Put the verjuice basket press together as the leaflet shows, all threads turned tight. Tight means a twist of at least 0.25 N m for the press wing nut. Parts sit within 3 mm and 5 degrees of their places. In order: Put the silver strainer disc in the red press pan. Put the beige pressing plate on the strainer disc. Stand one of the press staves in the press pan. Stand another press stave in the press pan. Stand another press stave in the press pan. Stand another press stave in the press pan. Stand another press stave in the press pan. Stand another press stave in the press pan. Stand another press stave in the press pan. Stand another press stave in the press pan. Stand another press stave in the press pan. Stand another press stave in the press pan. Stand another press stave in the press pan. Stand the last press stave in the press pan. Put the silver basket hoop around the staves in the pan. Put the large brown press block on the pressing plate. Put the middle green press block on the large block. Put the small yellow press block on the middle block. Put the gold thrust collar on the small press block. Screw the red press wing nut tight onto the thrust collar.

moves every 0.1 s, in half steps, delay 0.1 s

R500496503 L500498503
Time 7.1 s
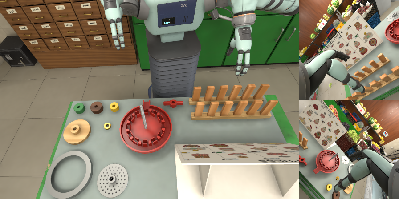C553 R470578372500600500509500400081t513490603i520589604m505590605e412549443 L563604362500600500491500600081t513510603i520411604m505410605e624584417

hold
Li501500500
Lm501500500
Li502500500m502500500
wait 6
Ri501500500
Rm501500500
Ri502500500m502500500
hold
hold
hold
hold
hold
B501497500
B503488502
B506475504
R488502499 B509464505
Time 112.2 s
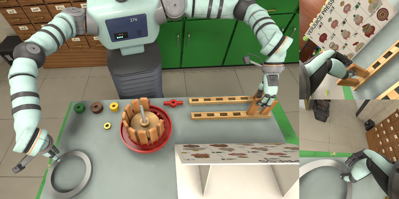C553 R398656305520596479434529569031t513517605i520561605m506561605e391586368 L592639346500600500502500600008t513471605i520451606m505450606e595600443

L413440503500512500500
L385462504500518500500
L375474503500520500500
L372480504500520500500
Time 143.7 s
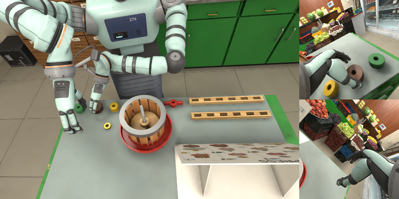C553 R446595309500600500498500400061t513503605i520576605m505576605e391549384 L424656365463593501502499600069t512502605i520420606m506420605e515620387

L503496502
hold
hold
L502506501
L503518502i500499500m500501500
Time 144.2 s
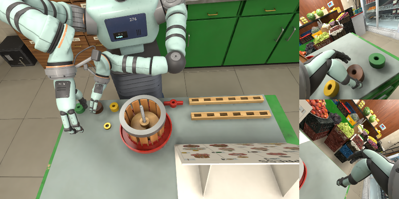C553 R446595310500600500498500400061t513503605i520576605m505576605e391549384 L424656365463593501502499600069t512502605i520420606m506420605e515621387

L503524502t500496500i500503500m500505500
L502524504
L502516504t500496500m500505500
Lt500496500i500503500m500505500
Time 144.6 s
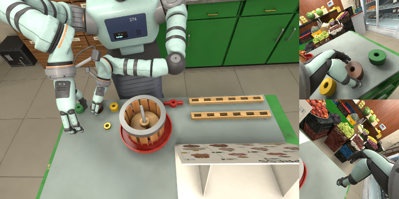C553 R446595309500600500498500400061t513503605i520576605m505576605e391549384 L424661365463593501502499600063t513499605i520422606m506424605e516623388

Lt500496500i500503500m500505500
Lt500496500m500505500
Lt500496500i500503500m500505500
Lt500496500i500503500m500505500
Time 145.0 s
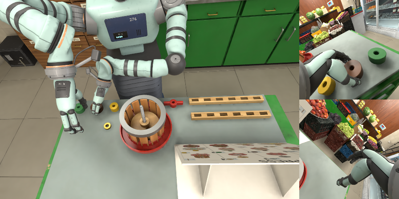C553 R446595310500600500498500400061t513503605i520576605m505576605e391549384 L424662365463593501502499600055t513495605i520425606m506429605e516624388

Lt500501500m500500499
Li500503500m500499500
Li500503500
Li500503500
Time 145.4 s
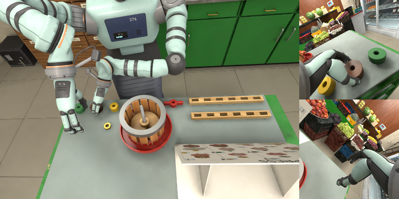C553 R446595310500600500498500400061t513503605i520576605m505576605e391549384 L424662365463593501502499600053t513495605i520429606m506430605e516624388

Li500503500
Li500504500
L502486501i500500499
L502470501t500495500i500501499m500503499
L512444497t501489500i500503500m500506499
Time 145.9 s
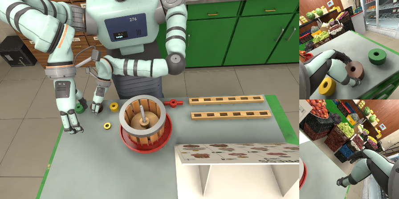C553 R446595310500600500498500400061t513503605i520576605m505576605e391549384 L424660365463593502502499600052t513495605i520432605m506430606e516623388

L527416488t501483499i500507500m499508499
L547404476t501485498i500508499m499508498
L564406467t499500500i500502500m500501501
L564424467t499500500i500504500m500503501
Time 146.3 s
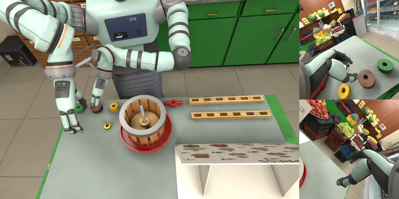C553 R446595310500600500498500400061t513503605i520576605m505576605e391549384 L431643360462593501502500600029t514480604i520439605m505438604e521615385

L536462483t499499501m501503502
Lt500497500i500504500m500505500
Lt500496500i500504500m500505500
Lt500496500i500504500m500506500
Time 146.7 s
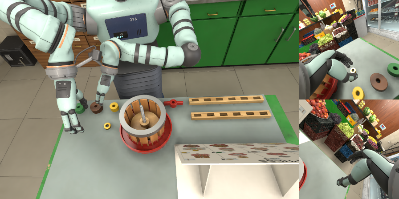C553 R446595310500600500498500400061t513503605i520576605m505576605e391549384 L438636357462593501502499600026t513480604i520441605m505441605e528610385

L500496503t500496500i500504500m500505500
L503496502t500496500i500504500m500505500
Lt500496500i500504500m500506500
Lt500496500i500504500m500505500
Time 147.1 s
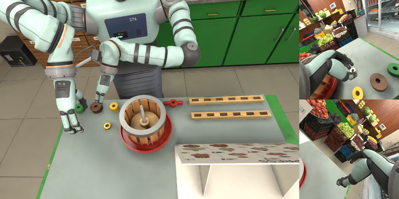C553 R446595310500600500498500400061t513503605i520576605m505576605e391549384 L438636357463593501502499600016t513476604i520446605m505448605e528610385

Lt500496500i500504500m500506500
Lt500496500i500504500m500506500
Lt500496500i500504500m500506500
Lt500496500i500504500
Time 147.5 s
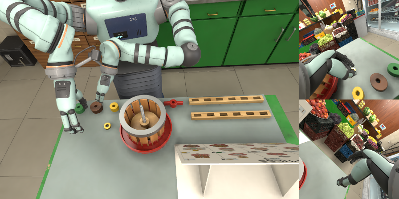C553 R446595310500600500498500400061t513503605i520576605m505576605e391549384 L438636357463593501502499600006t513471604i520451605m505455606e528610385

L500498503t500501500i501500500m500497499
L488508509500508500500t500507500i500492500m500488499
L474520517500520500500t500514500i500486500m500482500
L456536527500536500500t500517500i500482500m500480500
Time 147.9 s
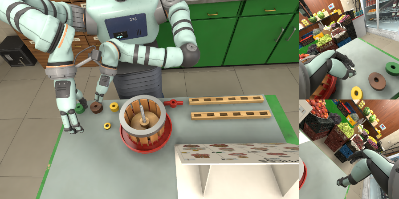C553 R446595310500600500498500400061t513503605i520576605m505576605e391549384 L436638358463593503507499600010t513473605i520449605m505450605e528610385

L444550532499552502500t500519500i500481500m500480500
L449556529499554502500t500519500i500481500m500481500
L461558523499548502500t500516500i500485500m500485500
L479546514499532502500
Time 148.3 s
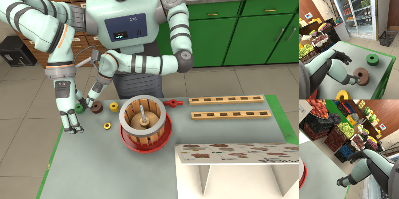C553 R446595310500600500498500400061t513503605i520576605m505576605e391549384 L424651364467593517545500589060t513496605i520424606m505424605e523622387

L494532508499516502500
L499516504
hold
hold
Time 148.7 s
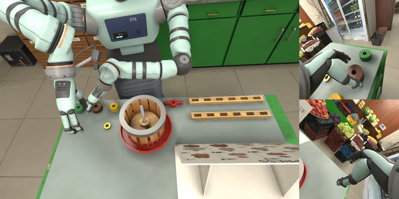C553 R446595310500600500498500400061t513503605i520576605m505576605e391549384 L423656365468593519552500586069t513502605i520420605m506420605e523625388

hold
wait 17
L502512501
L502526501t500498500i500502500m500503500
L500530503t500496500i500505500m500505500
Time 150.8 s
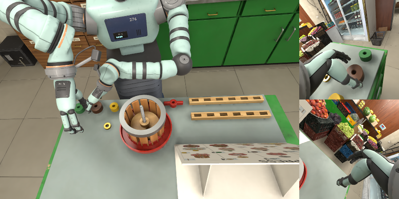C553 R446595310500600500498500400061t513503605i520576605m505576605e391549384 L423658365468593519552500586069t513502605i520420605m506420605e523627389

L502526504m500505500
L502514501500500500500t500496500i500505500m500505500
Lt500496500i500505500m500505500
Lt499496500i500505500m500505500
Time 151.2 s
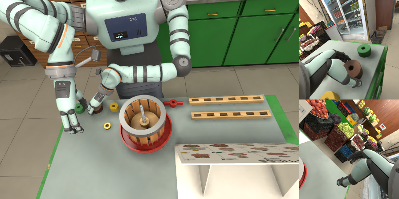C553 R446595310500600500498500400061t513503605i520576605m505576605e391549384 L423663365468593519552500586060t513498605i520425605m505425605e523629390

L502496504t499496500i500505500m500505500
Lt500496500i500505500m500505500
Li500505500m500505500
Lt500501500i499500500m500501500
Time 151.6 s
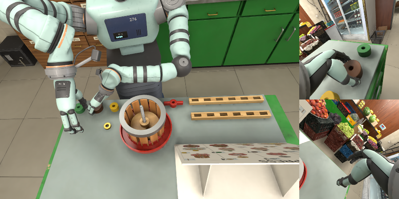C553 R446595310500600500498500400061t513503605i520576605m505576605e391549384 L423663365468593519552500586051t513494605i520430605m505431605e523629390

Lt500494500i499502500m500502500
Lt501486499i499505499m500504499
Lt501482498i500507499m500507498
Li500507499
Lt500483498i500510499m500510498
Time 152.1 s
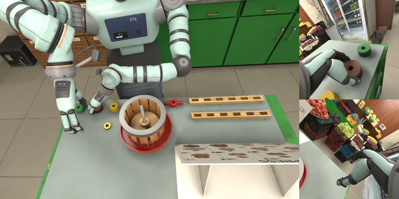C553 R446595310500600500498500400061t513503605i520576605m505576605e391549384 L423663365468593519552500586048t513492605i520432605m505432605e523629390

L500494503i499510499
L500482503
L504464501t501483498
L515434494
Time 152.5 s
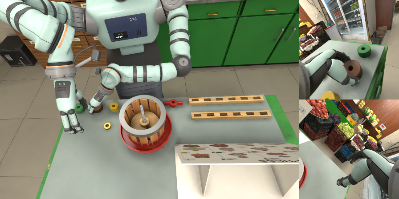C553 R446595310500600500498500400061t513503605i520576605m505576605e391549384 L423662365468593519552500586047t512492604i520433605m505432605e523628390

L530408485
L551402474
L570406463
L582414458
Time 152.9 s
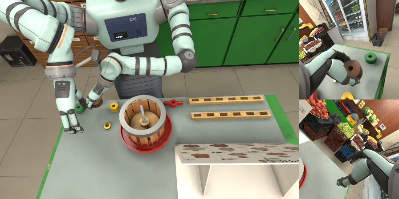C553 R446595310500600500498500400061t513503605i520576605m505576605e391549384 L430645361468593519551500586047t512492604i520433605m505433605e528618386

L587422454
L590426451
L592430451
L592430451
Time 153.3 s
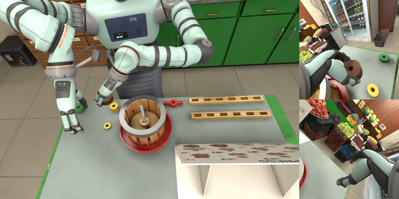C553 R446595309500600500498500400061t513503605i520576605m505576605e391549384 L448628351468593519552500586047t512492604i520433605m505433605e542608387

L591432449
L591432449
L588438453
L578462460
